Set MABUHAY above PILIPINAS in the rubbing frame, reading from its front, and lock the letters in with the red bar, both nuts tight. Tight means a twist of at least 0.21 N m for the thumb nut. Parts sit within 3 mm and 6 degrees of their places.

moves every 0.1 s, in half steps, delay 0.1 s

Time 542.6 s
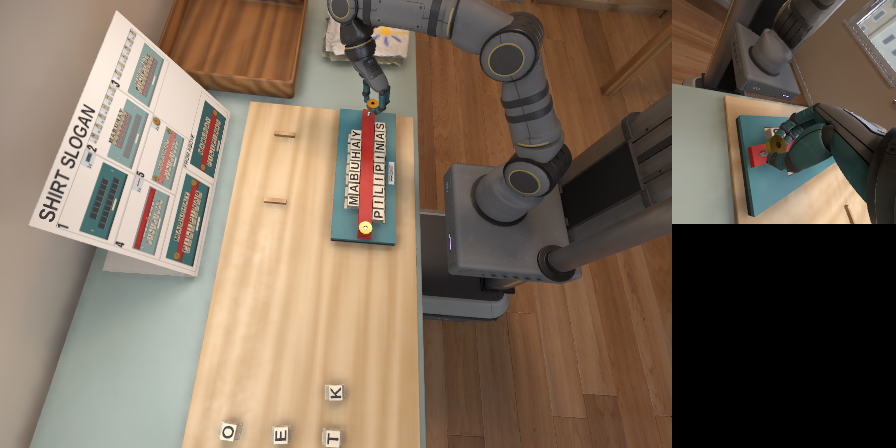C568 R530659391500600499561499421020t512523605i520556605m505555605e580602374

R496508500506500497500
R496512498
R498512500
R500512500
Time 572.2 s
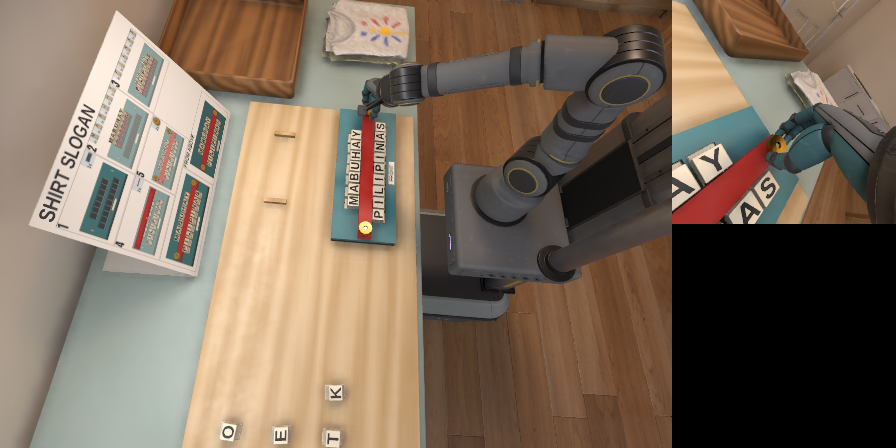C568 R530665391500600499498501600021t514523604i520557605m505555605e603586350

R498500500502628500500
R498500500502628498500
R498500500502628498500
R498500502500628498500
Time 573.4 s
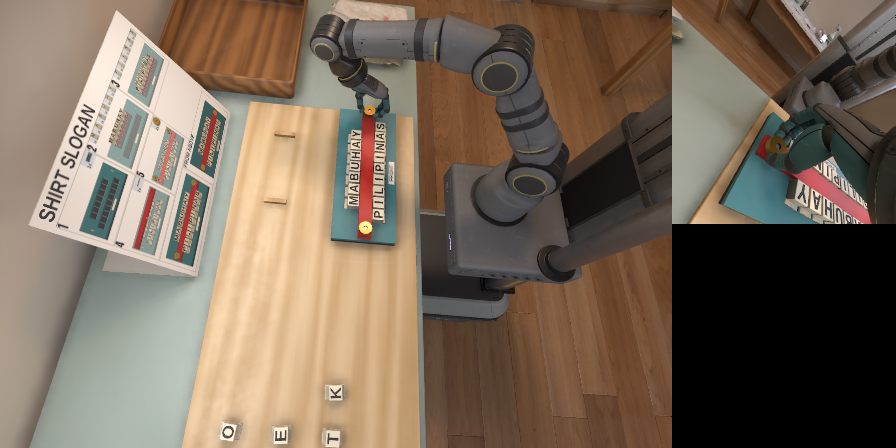C568 R530666391500600500598500481021t513522604i520556605m505555605e575602366

R500498502500494500500t502506499i499498499m500498499
R500498502500486500500t501502500i500499500m500499500e498496486
R500498502500466500500t500499500i500501500m500501500
R500498502500444500500t500499500i500501500m500501500
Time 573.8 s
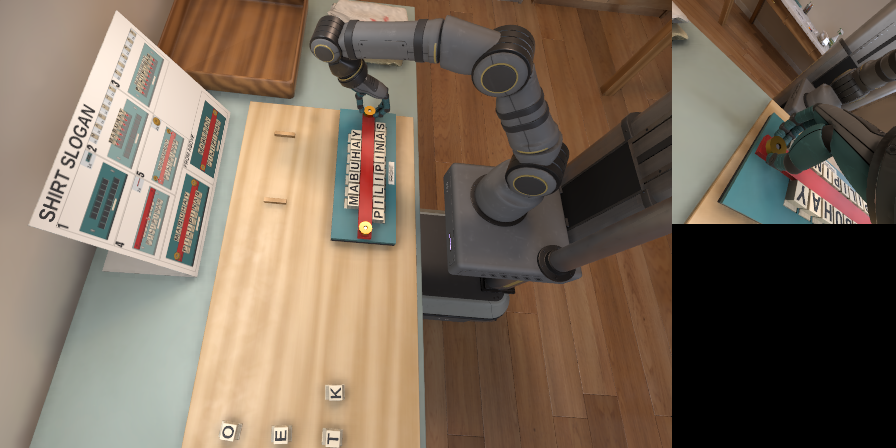C568 R530666391500600500599500486022t513521604i520557605m505555605e575602365

R500500502500414500500t500498500i500502500m500502500
R500500500500390500500t500498500i500502500m500503500
R500500498500376500500t500497500i500503500m500503500
R500498498500372500500t500497500
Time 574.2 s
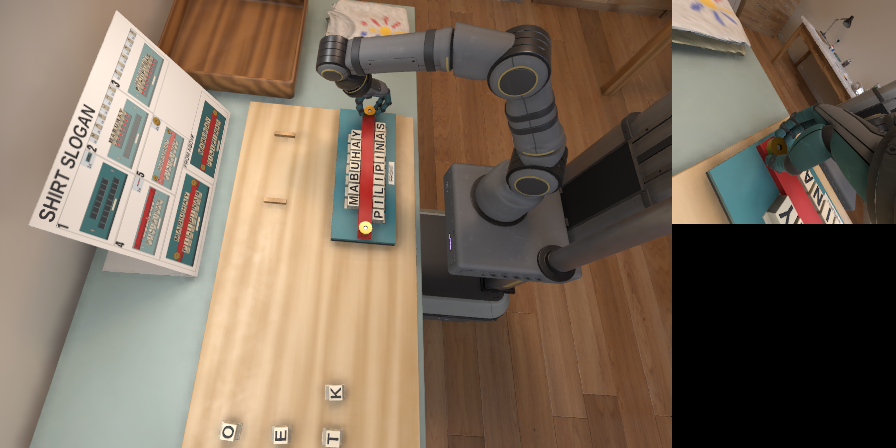C568 R530666391500600500588500548028t513519604i520559605m505559605e581596358

R500498500500372500500t500499500m500502500
R500498500500372500500
R500498500500372502500m500501500
R500498500500374502500
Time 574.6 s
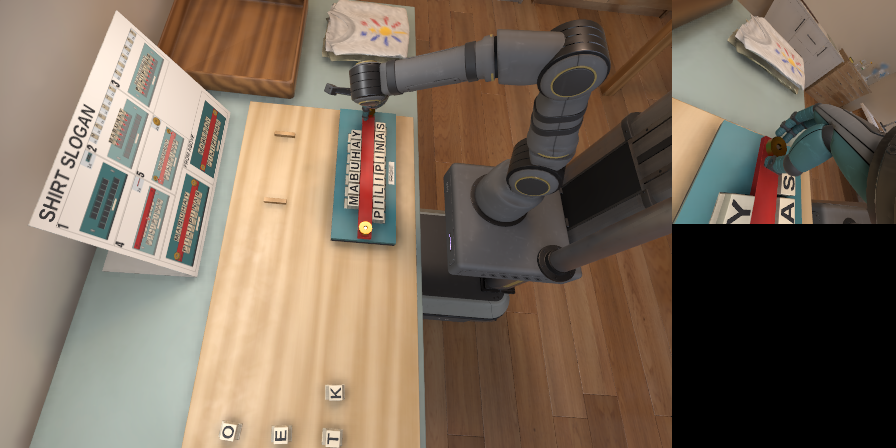C568 R530666391500600499536501593030t513518604i520560605m505560605e592589353

R502498500500374502500
R502500500500376500500
R500500500500384500500
R500500502500396502500
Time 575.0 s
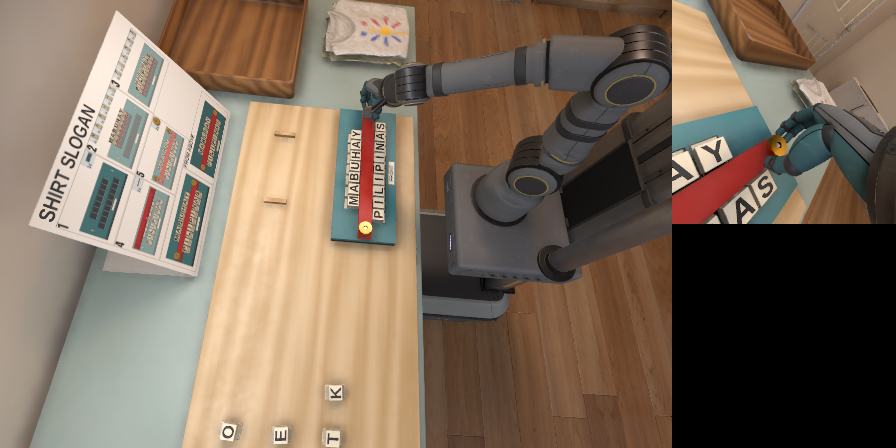C568 R530666390501600500451501587031t513518604i520561605m505561605e612585346

R498498504500412502500
R498498504500424502500
R498498502498432500500
R498500502498434500500
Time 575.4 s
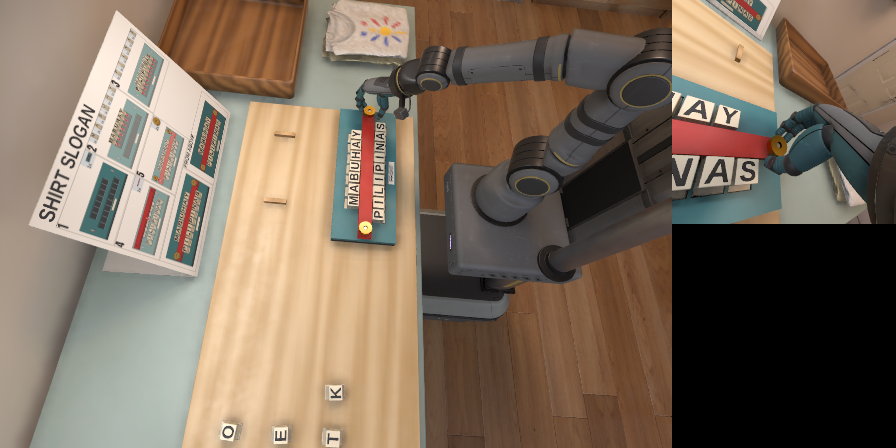C568 R530666391500600500415501553030t513518604i520561605m505561605e616585347

R498500502500432500500
R498500502500426500500
R498498500500414500500
R498498500500398502500
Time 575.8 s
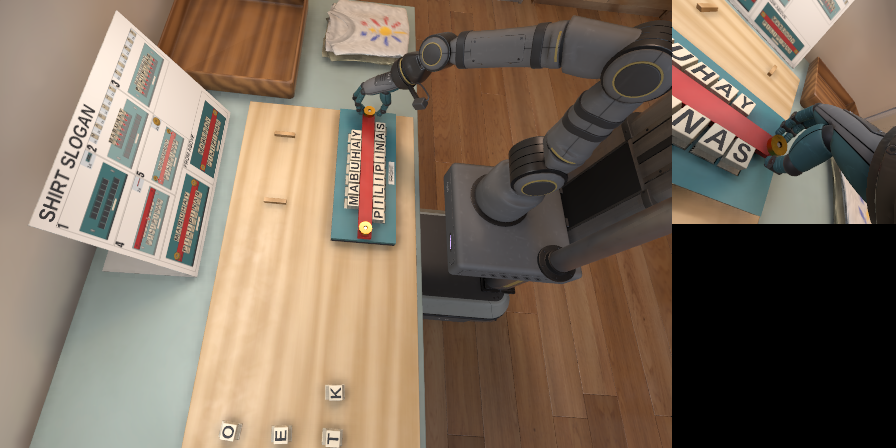C568 R530666391501600500401501511030t513518604i520561605m505561605e613585350

R496498500500384502500
R496498502498376502500
R496500502498372502500
R498502500498370500500
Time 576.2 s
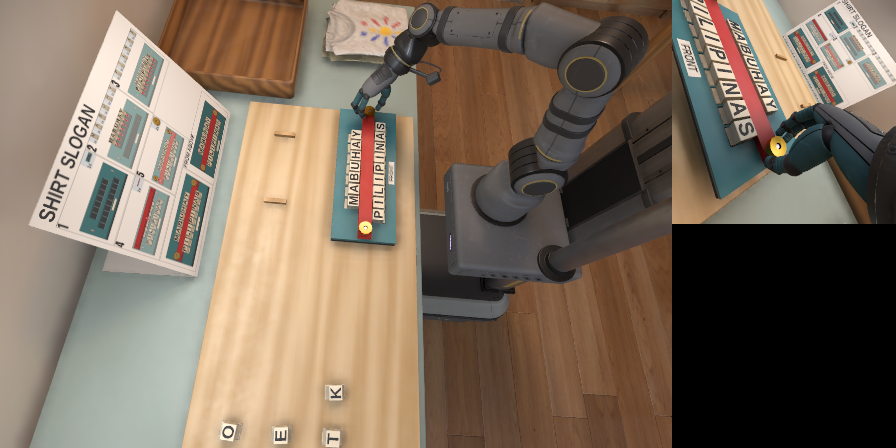C568 R530665391500600500419500441031t513518604i520561605m505561605e596588354

R500502500498370500500
R502502500500372498500
R502502500500372498500
R500502500500376500500
